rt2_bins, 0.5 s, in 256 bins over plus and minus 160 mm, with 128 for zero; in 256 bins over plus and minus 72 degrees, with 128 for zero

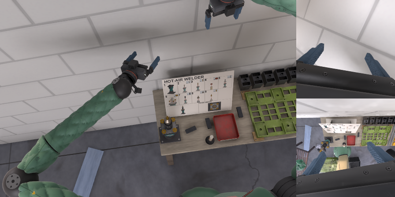R 775 -275 769, 0 0 -100, 0 -100 0, 110. L 816 48 636, 66 -69 -29, 66 72 -21, 110. Camera 209 124 1621, 39 -2 -92, -32 -94 -11

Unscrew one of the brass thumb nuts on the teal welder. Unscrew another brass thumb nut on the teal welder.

0 128 127 128 128 128 128 0 124 123 64 116 202 157 0
